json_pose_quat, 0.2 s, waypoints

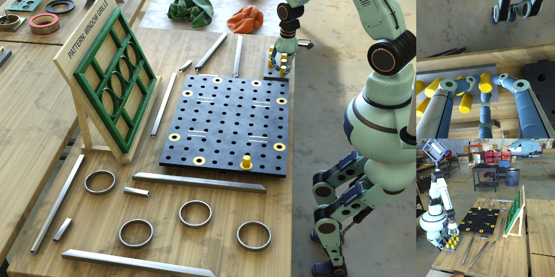R 295 -245 48, 0 0 -100, 61 79 0, 23, tips 0 -19 146, 17 10 147, -17 10 147. Base. Camera 378 1374 1098, 10 -74 -67, -99 -13 -1
{"arm": {"position": [0.295, -0.245, 0.048], "rotation": [0.000, -0.323, -0.946, -0.001], "gripper": 0.023, "thumb": [0.000, -0.019, 0.146], "index": [0.017, 0.010, 0.147], "middle": [-0.017, 0.010, 0.147]}, "base": [0.000, 0.000, 0.000]}

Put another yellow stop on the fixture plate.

{"arm": {"gripper": 0.005, "thumb": [0.000, -0.001, 0.136], "index": [-0.007, -0.004, 0.131], "middle": [0.007, -0.004, 0.132]}}
